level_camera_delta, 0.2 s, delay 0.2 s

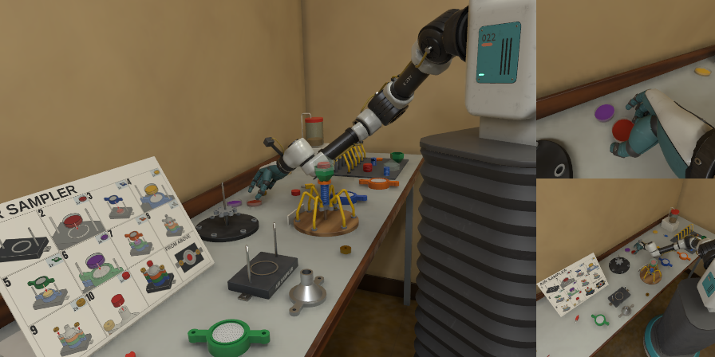R -77 418 1290, -58 79 -20, -32 0 95, 49, tips 15 3 124, 15 91 125, 6 43 75, -10 40 66, -22 39 60. Base. Camera 461, -2 28 96, 100 7 0

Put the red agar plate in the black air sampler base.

R499501499500500500501t500500500i500500500m500500499r500500500l500500500 B500500500
